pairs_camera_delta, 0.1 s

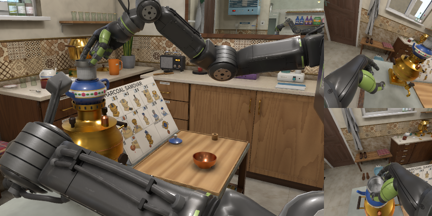R -208 -134 798, -52 84 -14, -58 -23 78, 36, tips 14 12 124, 15 81 125, 6 45 63, -10 43 56, -22 42 51. L -201 98 531, 19 33 93, 97 7 -22, 24, tips 15 -20 124, 15 -74 125, 7 -44 74, -10 -40 66, -22 -39 59. Base. Camera 1279, 0 -96 -28

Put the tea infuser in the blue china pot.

R: position x=+0 y=+16 z=+4 grip=-15 thumb thumb_x=+1 thumb_y=+18 thumb_z=-2 index index_x=+1 index_y=-17 index_z=-2 middle middle_x=+0 middle_y=+0 middle_z=+0 ring ring_x=+0 ring_y=+0 ring_z=+0 little little_x=+0 little_y=+0 little_z=+1 | L: position x=+0 y=+0 z=+0 grip=-1 thumb thumb_x=+0 thumb_y=+0 thumb_z=+0 index index_x=+0 index_y=+0 index_z=+0 middle middle_x=+0 middle_y=+0 middle_z=+0 ring ring_x=+0 ring_y=+0 ring_z=+0 little little_x=+0 little_y=+0 little_z=+0 | base forward=+0 left=+0 turn_left=+0.0
